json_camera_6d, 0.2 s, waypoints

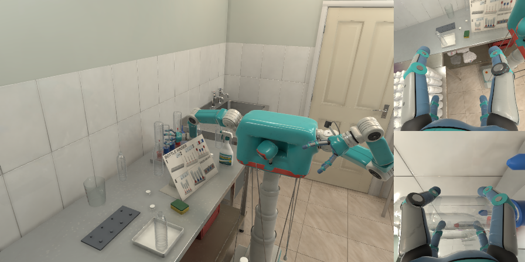R -241 48 2134, -100 0 -1, 0 93 -38, 89, tips 0 -52 123, 51 0 124, 0 50 123, -50 0 123. L 468 101 1087, -70 50 50, 4 -68 73, 126, tips 0 73 123, 73 0 123, 0 -73 123, -73 0 123. Base. Camera 1041, 1 -92 -39
{"right": {"position": [-0.241, 0.048, 2.134], "rotation": [-0.013, 0.379, 0.925, 0.000, 0.925, -0.379], "gripper": 0.089, "thumb": [0.000, -0.052, 0.123], "index": [0.051, 0.000, 0.124], "middle": [0.000, 0.050, 0.123], "ring": [-0.050, 0.000, 0.123]}, "left": {"position": [0.468, 0.101, 1.087], "rotation": [-0.709, -0.539, -0.454, 0.044, -0.677, 0.735], "gripper": 0.126, "thumb": [0.000, 0.073, 0.123], "index": [0.073, 0.000, 0.123], "middle": [0.000, -0.073, 0.123], "ring": [-0.073, 0.000, 0.123]}, "base": [0.000, 0.000, 0.000]}

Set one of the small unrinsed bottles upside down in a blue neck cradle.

{"right": {"position": [-0.241, 0.047, 2.134], "rotation": [-0.014, 0.379, 0.925, 0.000, 0.925, -0.379], "gripper": 0.113, "thumb": [0.000, -0.062, 0.123], "index": [0.062, 0.000, 0.124], "middle": [0.000, 0.063, 0.123], "ring": [-0.062, 0.000, 0.123]}, "left": {"position": [0.468, 0.101, 1.087], "rotation": [-0.709, -0.539, -0.455, 0.044, -0.677, 0.735], "gripper": 0.126, "thumb": [0.000, 0.073, 0.123], "index": [0.073, 0.000, 0.123], "middle": [0.000, -0.073, 0.123], "ring": [-0.073, 0.000, 0.123]}, "base": [0.000, 0.000, 0.000]}
